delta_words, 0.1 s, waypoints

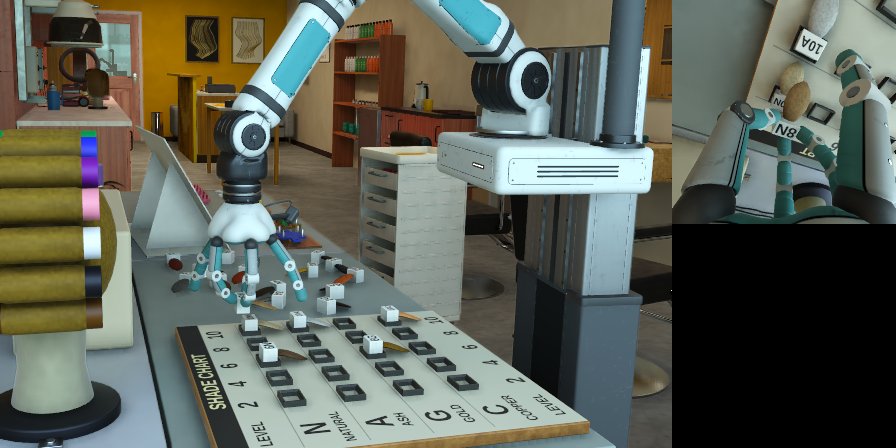R -141 350 1267, 0 100 1, -23 1 -97, 25, tips 0 -21 145, 89 -29 145, 13 18 146, -10 14 144, -91 -30 144. Base. Camera 433, 0 18 98, 100 -2 0

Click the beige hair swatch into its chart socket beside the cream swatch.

R right 28 down 14 near 49 tipaway 0 close 15t500515492i500500500m491484490r507494495l502501501 B500500500
